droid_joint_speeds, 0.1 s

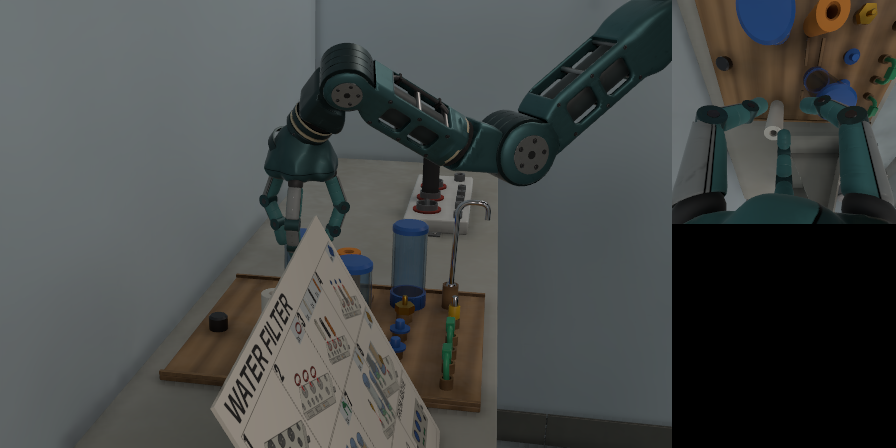R joints -45 44 76 -35 -96 -133, 513 335 169, 2 -2 -100, -97 24 -3, 45, tips 0 -31 152, 26 15 152, -27 15 152. Torso joints 698. Base. Camera 15 1317 554, 39 -86 -31, -91 -42 1

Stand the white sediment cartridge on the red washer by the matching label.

[-0.17, 0.42, -1.01, 0.12, 0.48, 0.35, 0.70, 0.000, 0.000, 0.000, 0.000, 0.000, 0.000, 0.000, 0.000, 0.000, 0.000, 0.000, 0.000, 0.00]
